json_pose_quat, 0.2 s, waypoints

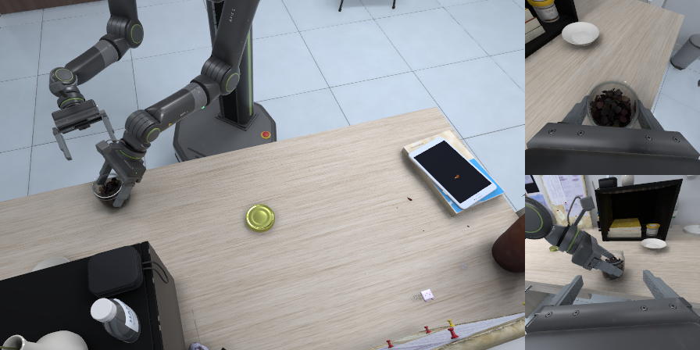R 617 16 847, 50 81 -31, 85 -53 0, 110. L 682 118 793, 67 -23 -70, -32 -95 0, 79. Camera 902 692 1611, -48 -25 -84, -49 87 1
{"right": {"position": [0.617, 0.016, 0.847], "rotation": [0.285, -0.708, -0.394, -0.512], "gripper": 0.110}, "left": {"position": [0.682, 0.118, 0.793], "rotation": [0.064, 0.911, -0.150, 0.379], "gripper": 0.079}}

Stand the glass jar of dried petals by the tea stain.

{"right": {"position": [0.616, 0.016, 0.847]}, "left": {"position": [0.682, 0.118, 0.792], "rotation": [0.064, 0.911, -0.149, 0.380], "gripper": 0.098}}
